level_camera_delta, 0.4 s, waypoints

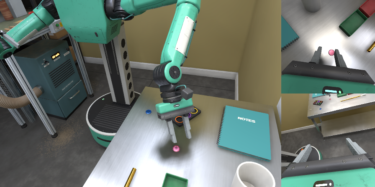R -601 275 725, 72 64 -27, -37 3 -93, 110. L 84 490 394, 15 82 -55, -96 0 -26, 40. Camera 542, -6 61 79, 100 10 0

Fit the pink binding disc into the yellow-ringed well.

R500500500500500500500 L485536490
